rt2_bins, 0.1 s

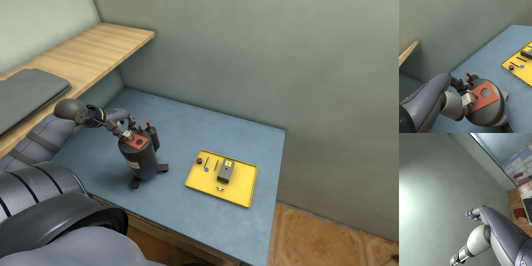R 424 -346 1634, 94 33 -5, 31 -93 -21, 96, tips 15 -12 123, 21 106 124, 4 106 125, -13 107 122, -28 104 102. L 364 490 1068, 4 -4 -100, -99 -11 -3, 20, tips 14 -29 124, 22 -63 126, 6 -64 124, -10 -43 56, -22 -41 51. Base. Head 31 50. Camera 113 36 1599, 56 33 -76, 51 -86 0

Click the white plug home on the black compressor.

0 128 128 128 128 128 128 0 128 128 128 128 128 128 128 128 128 128 128 128 128 128 128 128 128 128 128 128 128 242 128 128 128 128 128 128 128 128 128 128 128 128 128 128 128 128 128 128 128 128
